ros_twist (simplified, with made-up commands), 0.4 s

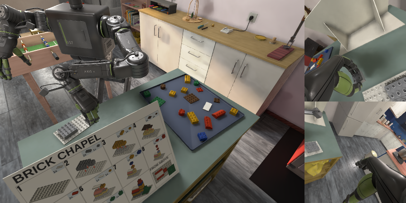R 380 -131 226, 0 0 -100, 100 0 0, 96, tips 15 -12 123, 21 106 124, 4 106 125, -13 107 122, -28 104 102. L 460 218 74, 1 0 -100, -39 -92 0, 27, tips 15 -26 124, 24 -68 125, 6 -68 125, -10 -43 56, -22 -42 51. Base. Camera 859 588 626, -71 -16 -69, -22 98 1

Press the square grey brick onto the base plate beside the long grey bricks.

right_twist: {linear: {x: 0.000, y: -0.003, z: 0.000}, angular: {x: 0.00, y: 0.00, z: 0.00}}
right_gripper: {position: 0.096}
right_thumb: {thumb_x: 0.000, thumb_y: 0.000, thumb_z: 0.000}
right_index: {index_x: 0.000, index_y: 0.000, index_z: 0.000}
right_middle: {middle_x: 0.000, middle_y: 0.000, middle_z: 0.000}
right_ring: {ring_x: 0.000, ring_y: 0.000, ring_z: 0.000}
right_little: {little_x: 0.000, little_y: 0.000, little_z: 0.000}
left_twist: {linear: {x: -0.009, y: -0.178, z: -0.044}, angular: {x: 0.01, y: 0.01, z: -0.08}}
left_gripper: {position: 0.011}
left_thumb: {thumb_x: 0.000, thumb_y: 0.000, thumb_z: 0.000}
left_index: {index_x: 0.000, index_y: 0.000, index_z: 0.000}
left_middle: {middle_x: 0.000, middle_y: 0.000, middle_z: 0.000}
left_ring: {ring_x: 0.000, ring_y: 0.000, ring_z: 0.000}
left_little: {little_x: 0.000, little_y: 0.000, little_z: 0.000}
cmd_vel: {linear: {x: 0.000, y: 0.000}, angular: {z: 0.000}}
